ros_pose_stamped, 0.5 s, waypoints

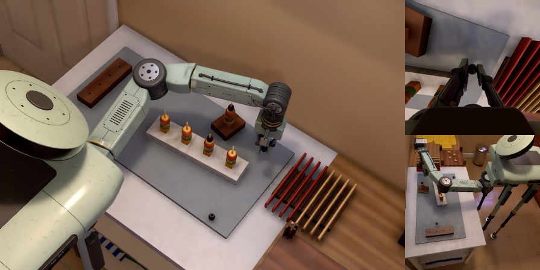R 722 -281 80, 0 0 -100, 28 -96 0, 18. Base. Camera -278 -679 1649, 48 30 -82, 60 -80 6
pose: {position: {x: 0.7218, y: -0.2813, z: 0.0797}, orientation: {x: 0.990, y: 0.141, z: 0.002, w: 0.000}}
gripper: {position: 0.0176}
base: {forward: 0.0000, left: 0.0000, turn_left: 0.000}

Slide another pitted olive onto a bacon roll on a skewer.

pose: {position: {x: 0.6296, y: -0.2231, z: 0.1897}, orientation: {x: 0.990, y: 0.141, z: 0.001, w: -0.001}}
gripper: {position: 0.0158}
base: {forward: -0.0002, left: 0.0001, turn_left: 0.000}
